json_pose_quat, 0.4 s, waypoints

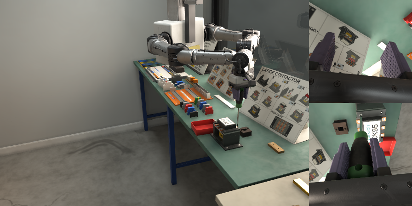R 706 -274 263, 0 0 -100, -30 -96 0, 31. L 579 -90 261, 1 -5 -100, -99 -13 0, 75. Base. Camera 1408 -1256 763, -74 53 -40, 61 79 -7
{"right": {"position": [0.706, -0.274, 0.263], "rotation": [0.002, 0.989, -0.149, 0.000], "gripper": 0.031}, "left": {"position": [0.579, -0.090, 0.261], "rotation": [0.016, 0.752, -0.658, 0.019], "gripper": 0.075}, "base": [0.000, 0.000, 0.000]}

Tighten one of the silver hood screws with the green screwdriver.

{"right": {"position": [0.705, -0.274, 0.261], "rotation": [0.001, 0.990, -0.140, -0.001], "gripper": 0.000}}
